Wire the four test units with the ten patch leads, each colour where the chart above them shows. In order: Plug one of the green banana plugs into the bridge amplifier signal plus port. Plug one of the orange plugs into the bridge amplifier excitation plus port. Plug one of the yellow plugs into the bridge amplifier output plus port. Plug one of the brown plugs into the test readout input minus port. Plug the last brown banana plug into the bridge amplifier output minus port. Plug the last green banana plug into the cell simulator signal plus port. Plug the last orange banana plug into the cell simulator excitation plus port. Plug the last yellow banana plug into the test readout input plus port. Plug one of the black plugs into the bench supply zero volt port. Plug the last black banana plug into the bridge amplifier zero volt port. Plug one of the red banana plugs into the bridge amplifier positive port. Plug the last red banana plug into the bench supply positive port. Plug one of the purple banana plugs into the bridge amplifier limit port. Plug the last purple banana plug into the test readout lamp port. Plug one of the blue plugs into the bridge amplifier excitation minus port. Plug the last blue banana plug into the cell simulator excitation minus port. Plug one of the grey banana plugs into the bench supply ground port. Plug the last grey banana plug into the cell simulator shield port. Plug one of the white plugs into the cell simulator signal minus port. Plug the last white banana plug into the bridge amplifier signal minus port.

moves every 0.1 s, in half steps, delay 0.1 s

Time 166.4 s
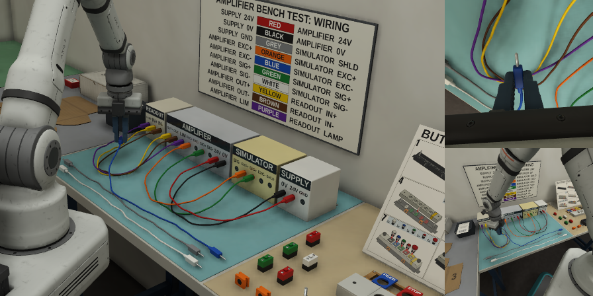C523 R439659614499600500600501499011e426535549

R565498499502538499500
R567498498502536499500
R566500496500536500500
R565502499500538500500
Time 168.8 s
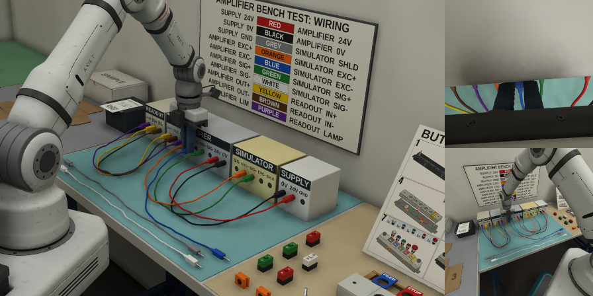C523 R483667620500600500566500425011e450550557

R522500519
R522500519
hold
R510500507
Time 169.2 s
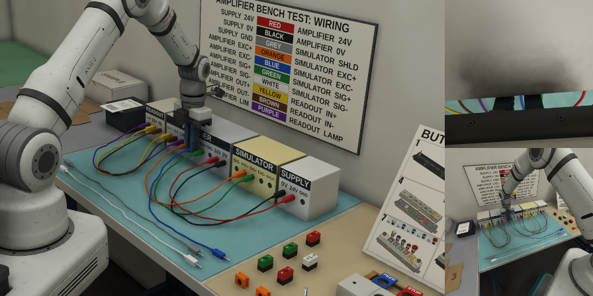C523 R485667621498600498566500425011e451552558

R502500499
R499500498
hold
hold
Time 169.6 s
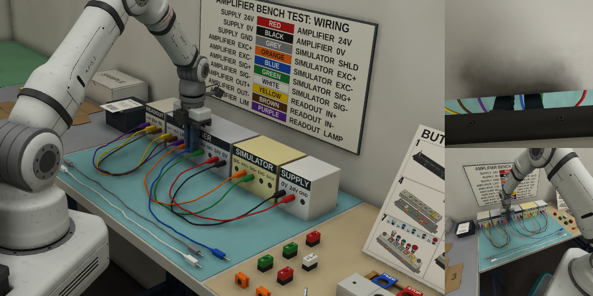C523 R485667621500600500566500425011e450550557

R499498498500500500510
R499498498500500500509
hold
hold
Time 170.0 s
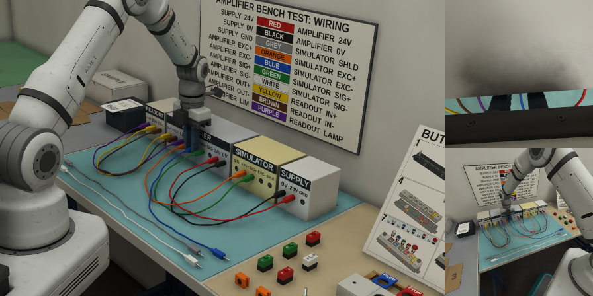C523 R485667621500600500566500425021e450550557

hold
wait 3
R496486495
R492472488500502500500
R494462463500510500500
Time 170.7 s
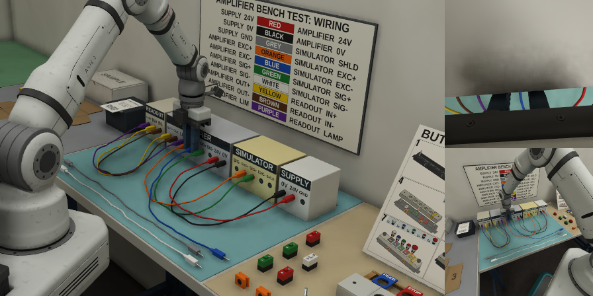C523 R484666621500600500566500425020e450549557

R501466436500520500504
R511478418500530500500
R517490408498536501500
R519498408498536501500
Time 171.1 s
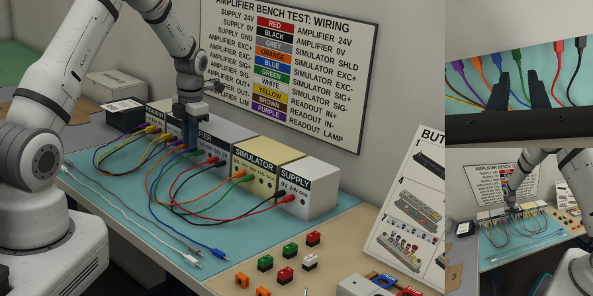C523 R485659606500600500552500414024e448538545

R520500405500536500500
R520500405500536500500
R520498405500536500500
R519500408498536501500
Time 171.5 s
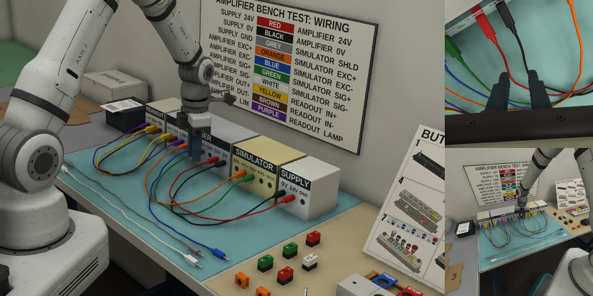C523 R489659586500600500526500403024e450532534

R519500408498536501500
R521500407499536498500
R520498405499536498500
R518498406498536501500
